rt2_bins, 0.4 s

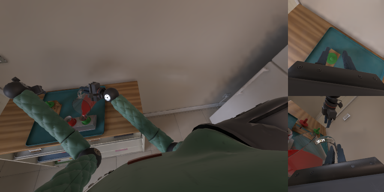R 710 137 238, 65 75 -11, 42 -23 88, 9. L 832 415 188, 57 7 -82, 11 -99 0, 42. Base. Camera 129 -28 824, 53 -24 -82, -41 -91 0

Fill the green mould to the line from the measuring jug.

0 128 128 128 128 128 128 255 128 128 128 128 128 128 157 128 128 128
